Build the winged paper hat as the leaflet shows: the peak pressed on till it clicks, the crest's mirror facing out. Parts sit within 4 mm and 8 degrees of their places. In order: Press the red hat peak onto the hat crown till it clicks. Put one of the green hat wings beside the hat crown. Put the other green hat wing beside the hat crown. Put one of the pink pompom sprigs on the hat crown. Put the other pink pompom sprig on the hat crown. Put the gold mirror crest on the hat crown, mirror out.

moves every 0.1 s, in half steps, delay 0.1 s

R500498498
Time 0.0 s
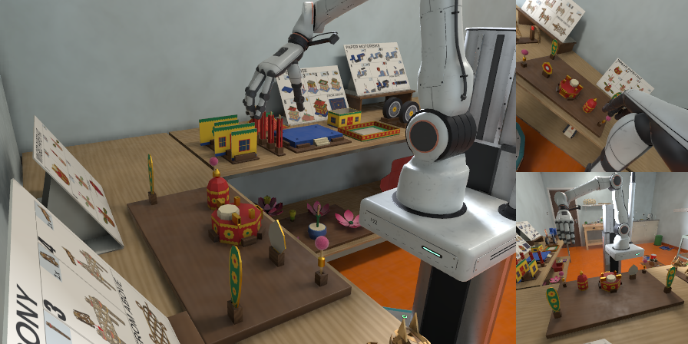C521 R521566543500600499416500446137t521485675i530648677m506649678r482650673l460647646e600475482

hold
Ri501500500m501500500r500485502l500497502
Ri503500500m502500500r501441491l502469509
Rm503500500r502416458l509424494
Ri503501500r503428424l511413455
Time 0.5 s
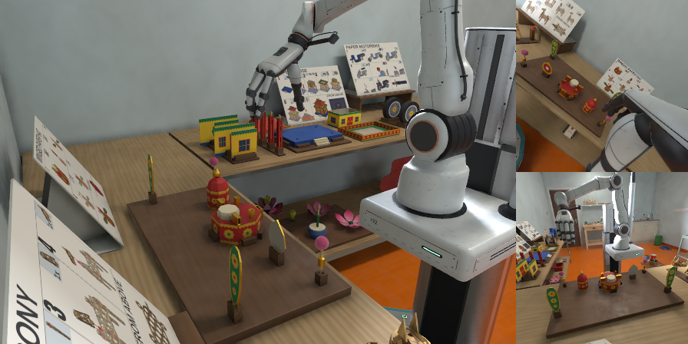C521 R521566543500600499416500446137t521485675i533648677m508649678r484574648l466590651e600475482

Rr501466433l506444432
Rr501494464l502483451
Rl501501481
Rr501500497l500502494
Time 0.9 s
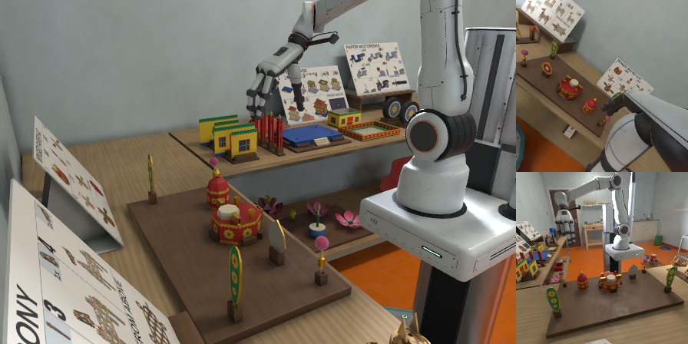C521 R521566543500600499416500446137t521484675i534648677m509649678r485557595l469554590e600475482

R500500498l501502495
R498500496 B498500500
R493500493l501500498 B495500500
R489498491r500501500 B493500500
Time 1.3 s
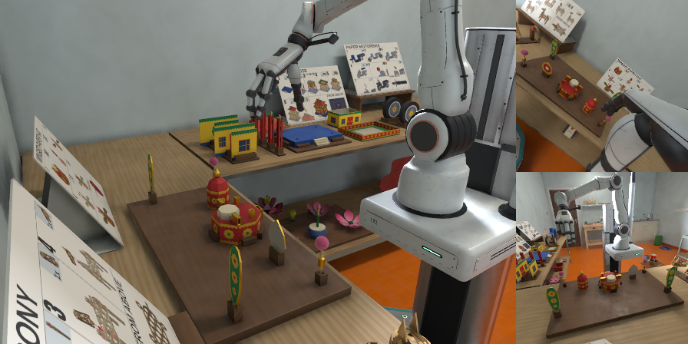C521 R521566543500600499416500446137t521484675i534648677m509649678r486556594l470556585e600475482

R487498489 B492500500
R483498488 B490500500
R481500486 B488500500
R478498484 B487500500
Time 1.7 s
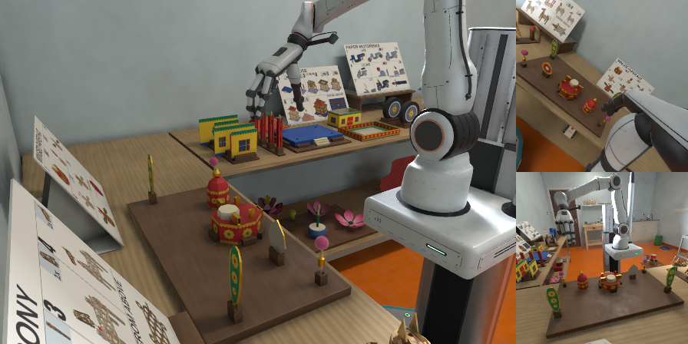C521 R521566543500600499416500446137t521484675i534648677m509649678r486557594l470555585e603475485

R478498482 B486500501
R476498480 B485500501
R476500482 B485500500
R474498480 B484500500
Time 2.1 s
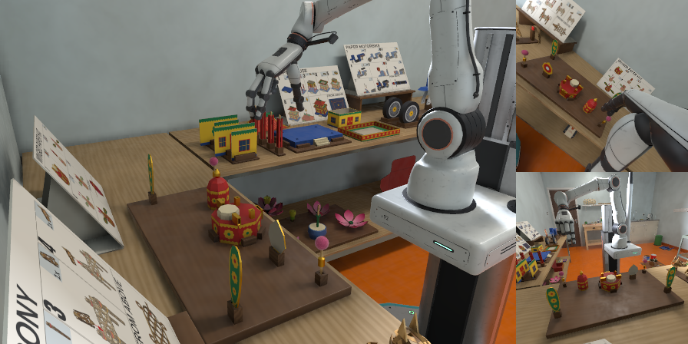C521 R521566543500600499416500446137t521484675i534648677m509649678r486557594l470555585e607476488

R474498480 B484500500
R476498480 B484500500
R478500482 B486500500
R478500484 B487500500
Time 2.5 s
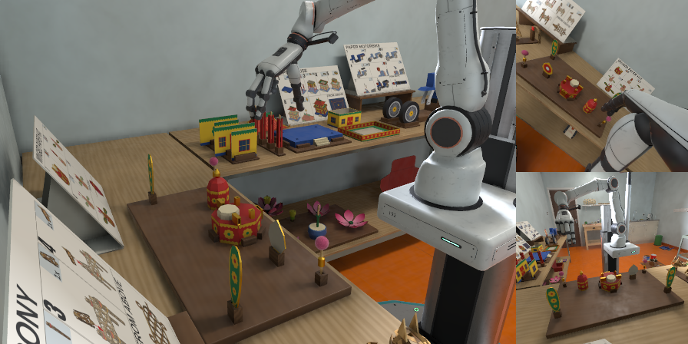C521 R521566543500600499416500446137t521484675i534648677m509649678r486557594l470555585e612476491

R479498486 B488500500
R483498488 B490500501
R487498487 B491500501
R489500489 B493500500
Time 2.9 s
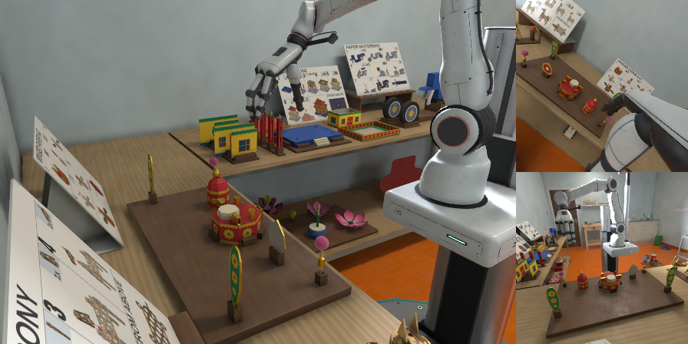C521 R520566543500600499416500446137t521484675i534648677m509649678r486557594l470555585e615476494

R493498495 B495500500
R496500496 B497500500
hold
hold
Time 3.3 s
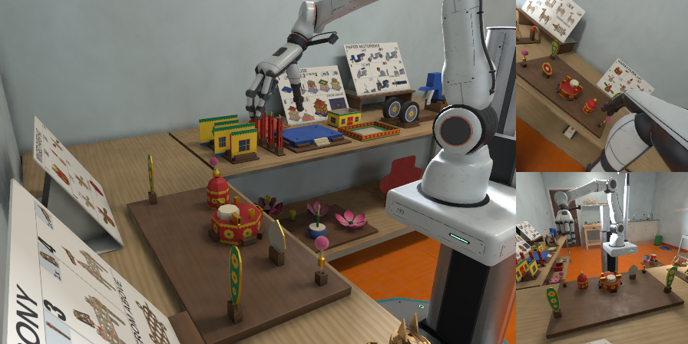C521 R521566543500600499416500446137t521484675i534648677m509649678r486557594l470555585e616476495

hold
R493492491t500504501i500495501m500496500
R482482482t500510502i500490501m500490500
R465470467500502500500t500511501i500489500m500488500
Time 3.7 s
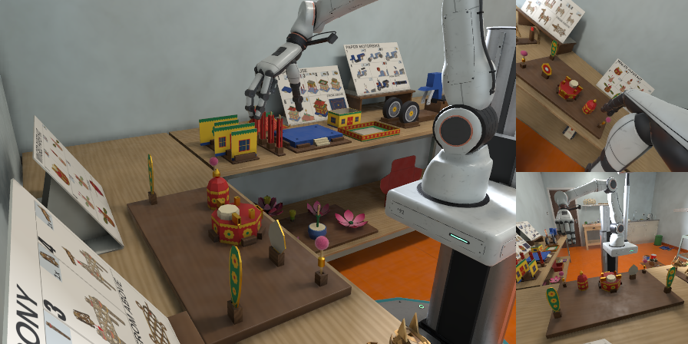C521 R518565541500600499416500446133t521489676i534641679m509645678r486557594l470555585e615476494

R449458455t500513500m500488500
R434444442500502500500t500510500i500493499m500488500
R423436435500502502500t500511500i500489500m500488500
R421434431500504502500t500512500i500488500m500488500
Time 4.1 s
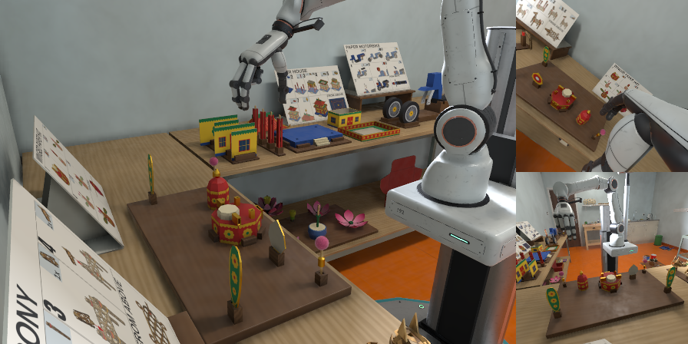C521 R504554530501600499415501447105t522503677i534630678m509629678r486557594l470555585e613476493

R421434431500504502500t500511500i500489500m500488500
R421434429t500510500i500489500m500488500
R423434431500502504500t500510500i500488500m500488500
R432442438500504504500t500509500i500488500m500488500
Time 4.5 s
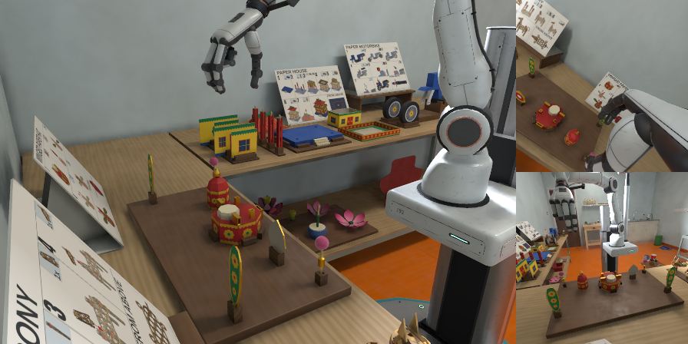C521 R487540515502600500414501449076t522517677i534615678m509614678r486557594l470555585e605478492

R443450449t500509500i500488500m500488500
R461466466t500509500i500488500m500488500
R478478480t500510500i500488500m500489500
R491490491t500510500i500494500m500495500
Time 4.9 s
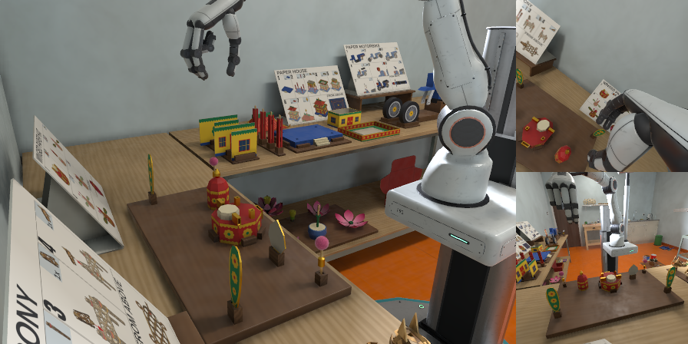C521 R477531507501600500413501450047t522530677i534598678m509597678r486557594l470555585e599480492

Rt500505500i500499500m500499500
R502498500t500506499i500495499m500496499r500500499l500500499
Rt500501500i500498500m500498500r500500501l501500500
R502498500500502500500t500502500r500500501
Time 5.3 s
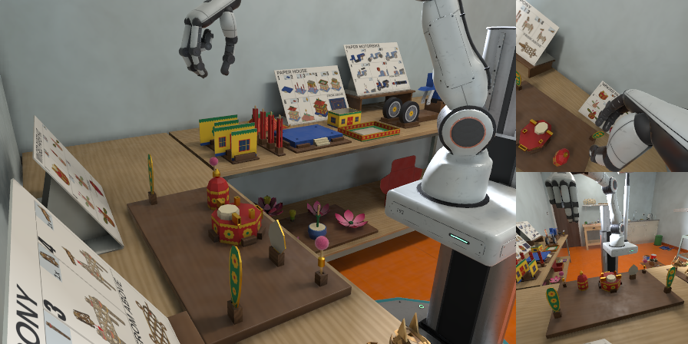C521 R476531507500600500413500450038t522535676i534594678m509594678r486557593l470555584e599480492

R502502500t500510498i499496499m500496499r500500498l500500498
R502506500t500503500i500501500m500501500r500500499l499500500e500508500
R502514500i500501500r500500501l500500501e500518500
R502524500r500500502l501500501e500528500
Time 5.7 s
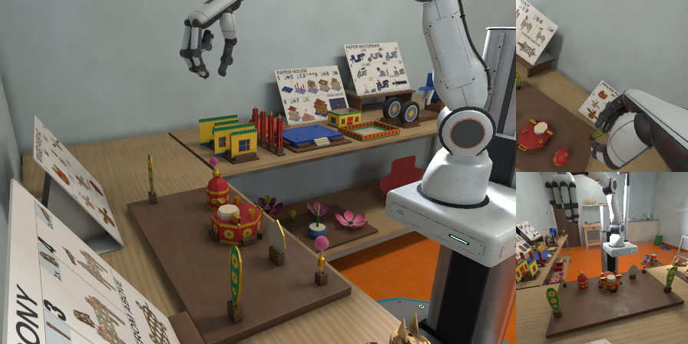C521 R476533507500600500413500451034t522539676i533594678m509594678r486557593l469555584e599482492

R502534500r500500501e500536500
R502542498t500499500e500540500
R502548498e502540500
R504546500e502540500
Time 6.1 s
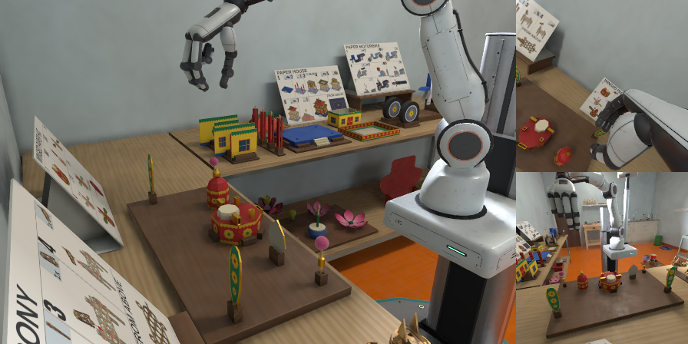C521 R476544507501600500413501451036t521538676i533595678m509595678r486557594l470555585e599490492

R504544500e502542500
R502540500e500542500
R502540500e500540500
R502536500e500540500
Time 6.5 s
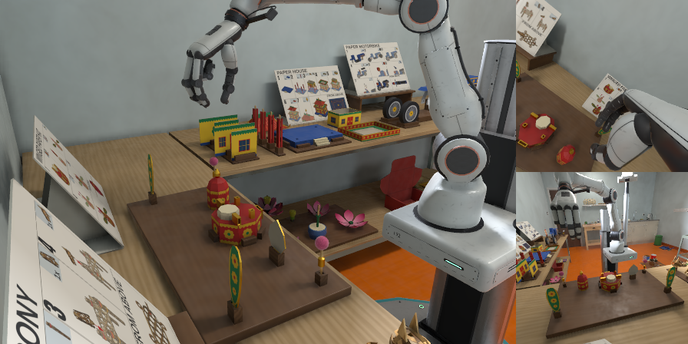C521 R477554507500600500413500451036t521538676i533595678m509595678r486557594l470555585e599499492

R502538500e500542500
R502540500e500542500
R502542500e500542500
R502540498e500542500
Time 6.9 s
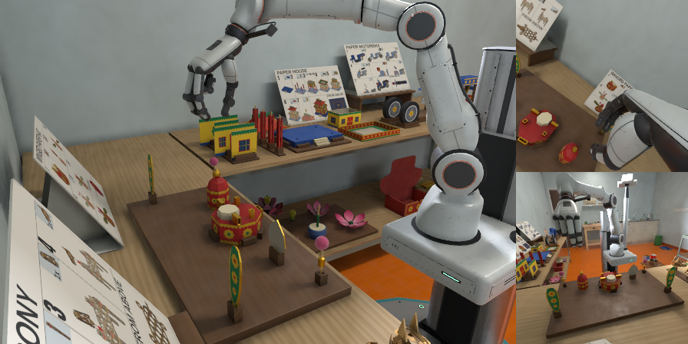C521 R477563507500600500413500451036t521538676i533595678m509595678r486557594l470555585e599508492

R502538498e500540500
R502538500e500540500
R502538500e500540500
R502538500e500540500
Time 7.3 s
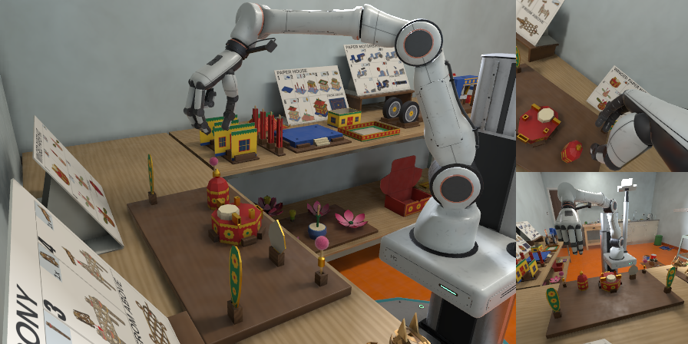C521 R476572507500600500413500451036t521538676i533595678m509595678r486557594l470555585e599517492

R502538500e500540500
R502538500e500540500
R502536500e500540500
R502536500e500542500
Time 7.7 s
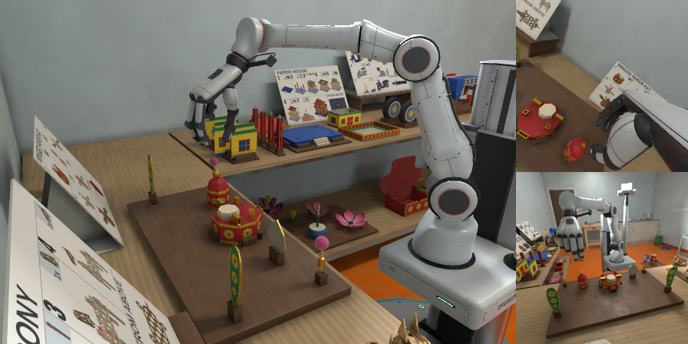C521 R477580507500600500413500451036t521538676i533595678m509595678r486557594l470555585e599526492

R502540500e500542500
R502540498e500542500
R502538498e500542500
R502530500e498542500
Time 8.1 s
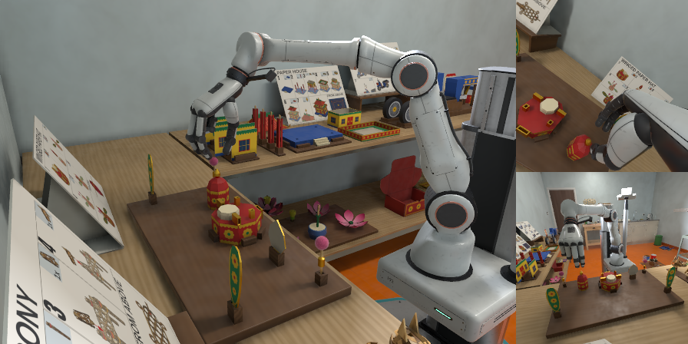C521 R477589507500600500413500451036t521538676i533595678m509595678r486557594l470555585e599535492

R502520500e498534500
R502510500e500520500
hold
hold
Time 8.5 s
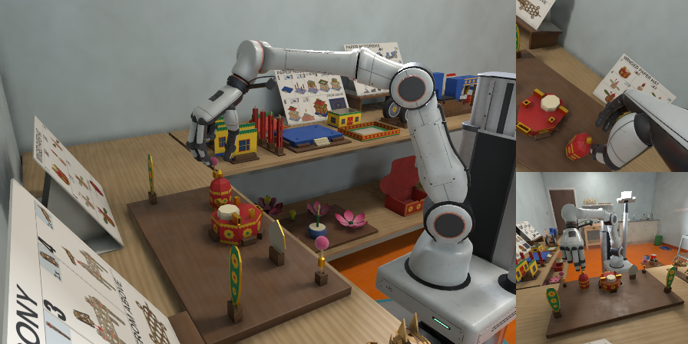C521 R477591507500600500413500451036t521538676i533595678m509595678r486557594l470555585e599540492

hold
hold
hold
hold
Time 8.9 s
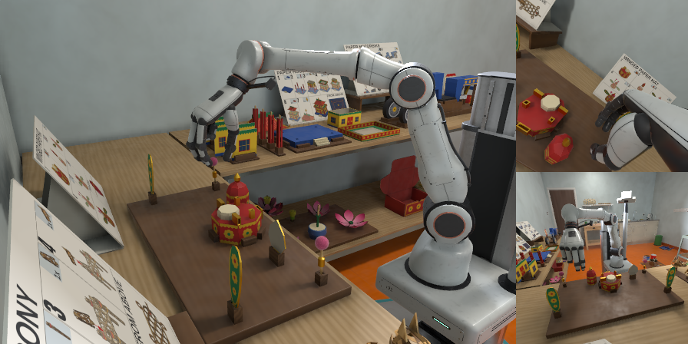C521 R477591507500600500413500451036t521538676i533595678m509595678r486557594l470555585e599540492

hold
hold
R510500495
R519500490
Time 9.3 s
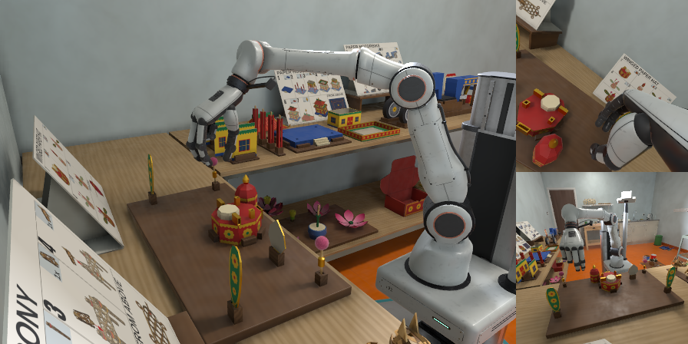C521 R478592506501600500413500451036t521538676i533595678m509595678r486557594l470555585e599540492

R533498483
R546498478
R552498475
R548496477
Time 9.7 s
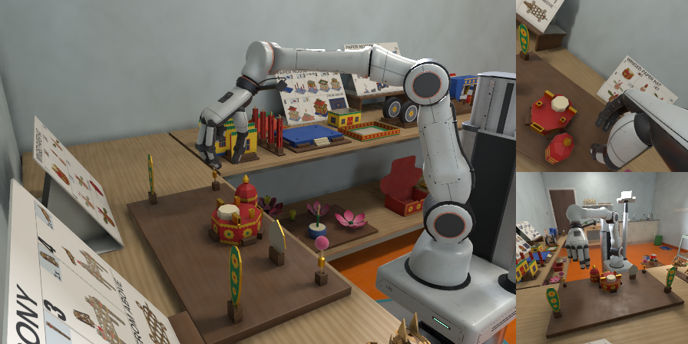C521 R487591501500600500413500451036t521538676i533595678m509595678r486557594l470555585e609536488

R536498482500500500500
R525498488
hold
hold
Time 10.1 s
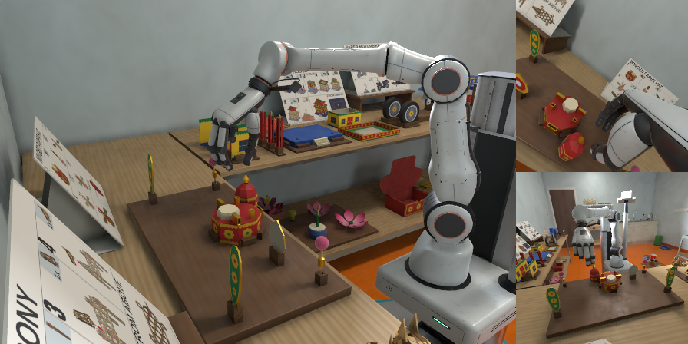C521 R491591499499600500413500451036t521538676i533595678m509595678r486557594l470555585e615535486

hold
hold
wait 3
R504498500
hold
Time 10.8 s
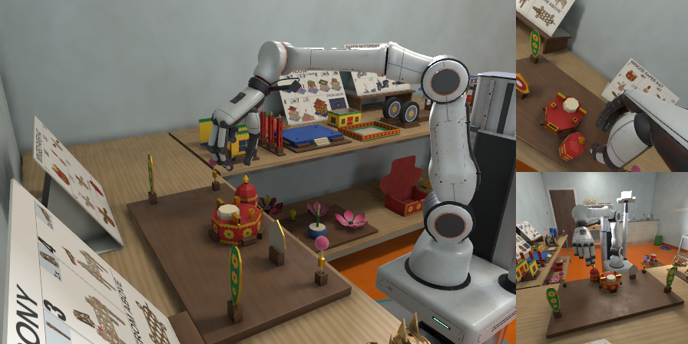C521 R491591499500600500413500451036t521538676i533595678m509595678r486557594l470555585e615535486

hold
hold
R508498495
R515498491
R523498488
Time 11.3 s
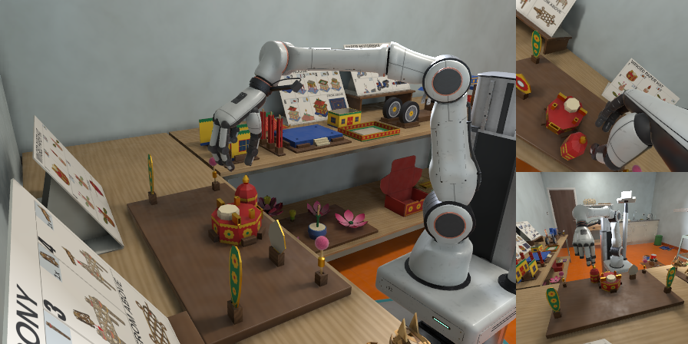C521 R493591498500600500413500451036t521538676i533595678m509595678r486557594l470555585e617535485

R525498488
R523498488500498500500
R517498490
R512500495
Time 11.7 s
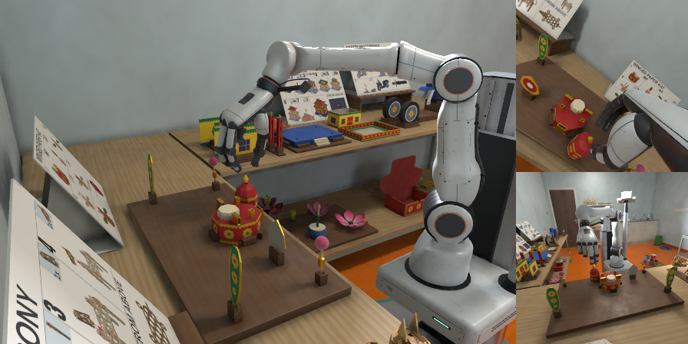C521 R497591496500600500413500451036t521538676i533595678m509595678r486557594l470555585e621534483

hold
hold
hold
hold
R500510500t500505500i500496500m500495500
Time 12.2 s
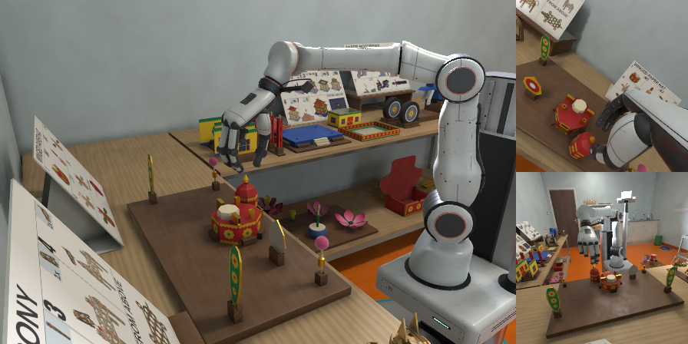C521 R498591496500600500413500451036t521538676i533595678m509595678r486557594l470555585e622534483

R500522500
R500536500i500495500m500495500
R500542500t500504500i500495500m500495500
R500536500i500495500m500495500
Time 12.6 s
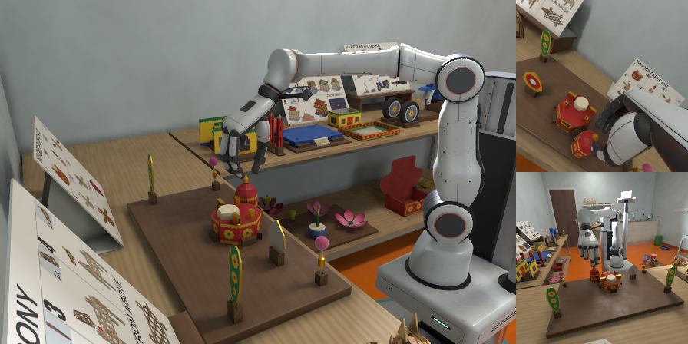C521 R498600496500600500413500450024t522544677i534589678m509588678r486557594l470555585e621534483

R500524500500500500500t500504500i500495500m500495500
Rt500504500i500495500m500495500
R502502500t500504500i500495500m500495500
R502498500500500500500t500504500i500495500m500495500
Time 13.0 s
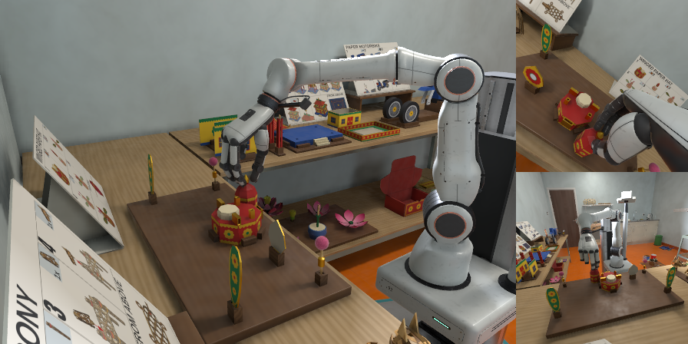C521 R498602496500600500413500450014t522548677i534583678m509583678r486557594l470555585e621534483

Rt500504500i500495500m500495500
Rt499499500i500495500m501500500
Ri500494500
Rt500504499i500499499m500498499
